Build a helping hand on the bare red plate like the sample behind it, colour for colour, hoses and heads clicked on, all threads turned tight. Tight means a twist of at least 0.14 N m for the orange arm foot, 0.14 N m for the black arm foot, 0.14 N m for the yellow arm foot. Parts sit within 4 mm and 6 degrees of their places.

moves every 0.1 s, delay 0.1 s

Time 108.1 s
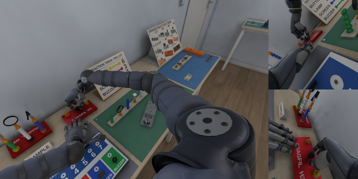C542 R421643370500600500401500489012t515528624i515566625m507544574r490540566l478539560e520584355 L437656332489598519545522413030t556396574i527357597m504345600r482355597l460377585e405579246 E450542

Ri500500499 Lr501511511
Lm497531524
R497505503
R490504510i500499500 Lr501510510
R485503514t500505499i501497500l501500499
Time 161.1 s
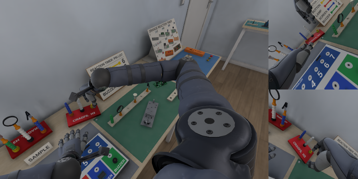C542 R452617355497600502423496564022t515521624i515573626m506543573r490542563l478540557e552570357 L449638305495599509547510412030t556396574i526357597m504347602r482355598l460377585e397565239 E450542

R539516489499485498500r500499501
R533516494499485498500r500499501
R523513499499488498500r500499501
R515510501499491499500r500500501
R507506501
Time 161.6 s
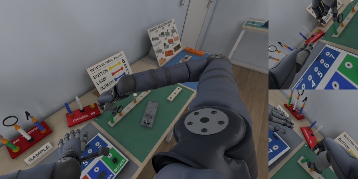C542 R471625350500600501409500542022t515521624i515573626m506543574r490540565l479539559e573563351 L449638305495599509547510412030t556396574i526357597m504347602r482355598l460377585e397565240 E450542

R502502500500498500500
hold
hold
R499507501t500504500i500495499
R498515501i500494499
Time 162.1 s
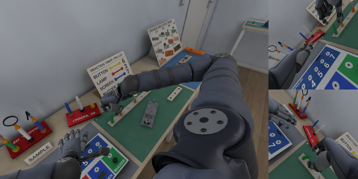C542 R473627351500600500407500538022t515521624i515573626m506543574r490540566l479539559e575562350 L449638305495599509547510412030t556396574i526357597m504347602r482355598l460377585e397565240 E450542

R498520500t500504500i500495500
R499520500t500504500i500497500
R500516500i500496500
R500510500t500503500i500496500
R500505500t500504500i500496500
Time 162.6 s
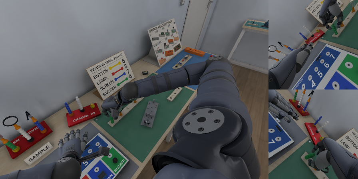C542 R473637351500600500407500538012t515527624i515566625m506543574r490540566l479539559e573566350 L449638305495599509547510412030t556396574i526357597m504347602r482355598l460377585e397565240 E450542

Rt500504500i500496500
Rt500504500i500495500
Rt500504500
Rt500504500i500495500
Rt500504500i501495500
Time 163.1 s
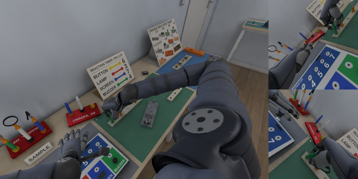C542 R473638351500600500407500538005t515532624i516560625m506543574r490540566l479539559e572566350 L449638305495599509547510412030t556396574i526357597m504347602r482355598l460377585e397565240 E450542

Rt500507498i501492497m500500499r500500499
R500498500t502516494i503484493m500500497r500500497l500501498
R499487500t502523490i504478489l501500497
R497475502m500500497r500500497l501500497
R488471509t503523491i503478490m500500497r500500497l501500498
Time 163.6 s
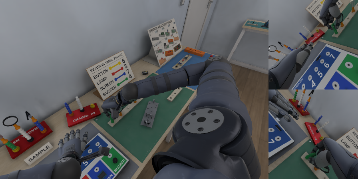C542 R473635351500600500407500538001t515534624i517557625m506544572r490540563l479539557e573565350 L449638305495599509547510412030t556396574i526357597m504347602r482355598l460377585e397565239 E450542

R479473516t504522492m500500497l500500498e483499508
R470480522t506521492m500500497r500500497l500500498e473502512
R465488527
R463492528m500500497r500501497l500501498
R464493528
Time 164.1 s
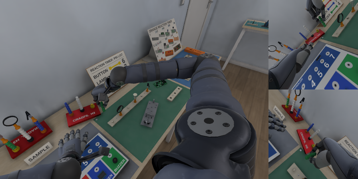C542 R460623361500600500407500538000t513535623i519557625m506544567r491540559l479539554e563566355 L449638305495599509547510412030t556396574i526357597m504347602r482355598l460377585e397565240 E450542

R465495527t506522492m500500497l500501498
R468500525t507522492m500501498r499501498
R478509516
R490515507
R498512502m500501499r500502499l500501499
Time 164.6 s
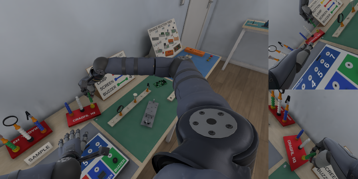C542 R442622374500600500407500538001t515535624i519557625m506544564r490542557l479540552e545570358 L449638305495599509547510412030t556396574i526357597m504347602r482355598l460377585e397565240 E450542

hold
hold
hold
R500505501503501502500t507526488i502474487
R501509502505500504500t508531485i504469483
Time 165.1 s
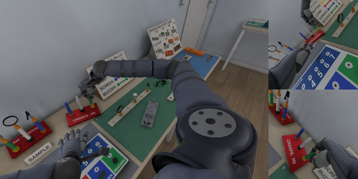C542 R442626374500600500407500538001t515535624i519557625m506545563r490543556l478541551e544572358 L449638305495599509547510412030t556396574i526357597m504347602r482355598l460377585e397565240 E450542

R501510501504500503500t507532484
R500508500502500502500
R500507499t502531485
R500506500
R500506500
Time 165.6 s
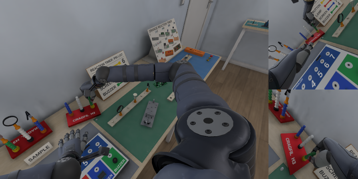C542 R442631375495600506408494538000t521536624i516557625m506545563r490543556l478541551e546574357 L449638305495599509547510412030t556396574i526357597m504347602r482355598l460377585e397565240 E450542

R500507499
R501510499
R501512500t500530485
R501512500
hold
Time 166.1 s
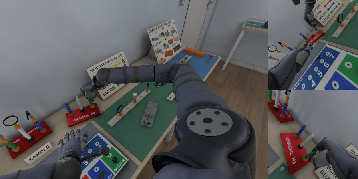C542 R441631376494600506408492538000t520536623i516557625m506545563r490543556l478541551e546575358 L449637305495599509547510412030t556396574i526357597m504347602r482355598l460377585e397565240 E450542

hold
R502515500
R503518500
R503520500
R503523500
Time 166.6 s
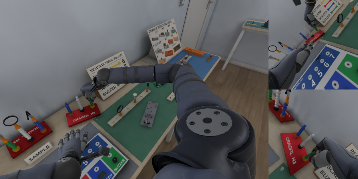C542 R441632376493600507408492538000t520536623i516558625m506545563r490543556l478541551e546575358 L449637305495599509547510412030t556396574i526357597m504347602r482355598l460377585e397566240 E450542

hold
hold
hold
R502517500
R501511500
R499505500
